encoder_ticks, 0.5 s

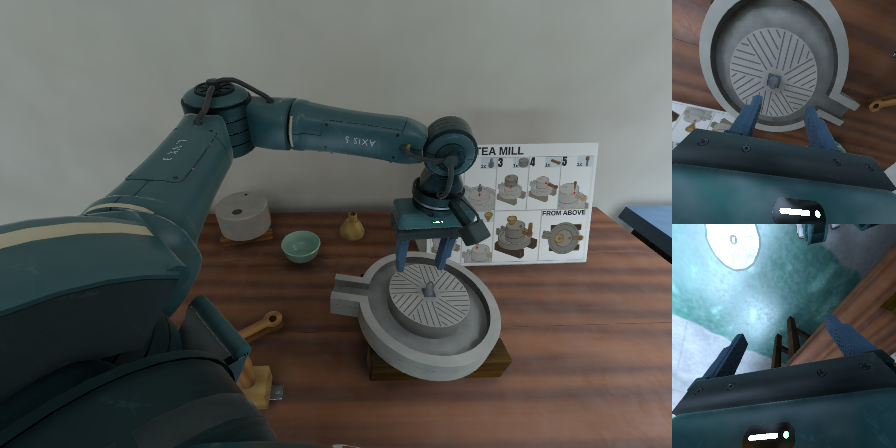R joints -7 109 26 121 -64 95 -142, 328 -351 310, 0 0 -100, 0 100 0, 110. L joints 100 46 -99 107 -84 86 -73, 445 184 186, 1 -1 -100, -72 69 -1, 59. Torso joints 400. Base. Head 42 38. Camera 93 58 540, 58 53 -62, 68 -74 0
1965,3290,2346,3423,1318,3132,430,110,3180,2568,927,3263,1089,3025,1215,59,400,0,0,2048,2531,2482

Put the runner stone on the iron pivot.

1965,3289,2346,3424,1317,3131,430,110,3198,2806,896,3267,1067,3040,1255,102,400,0,0,2048,2531,2482
